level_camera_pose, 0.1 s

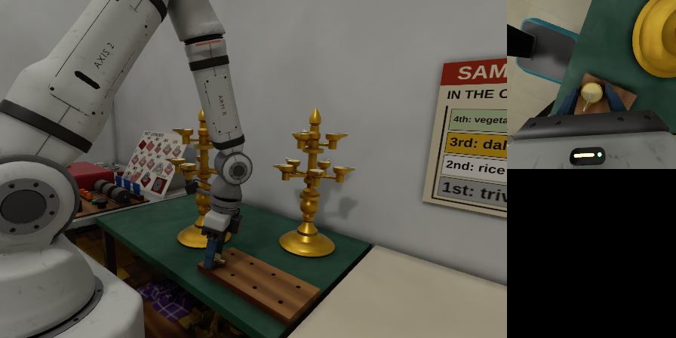R -85 329 588, -20 98 4, 22 0 98, 52. Camera 369, 1 20 98, 100 -3 0
R479582397480598504522500598052

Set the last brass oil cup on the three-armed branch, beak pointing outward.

R479582397480598504522500598027
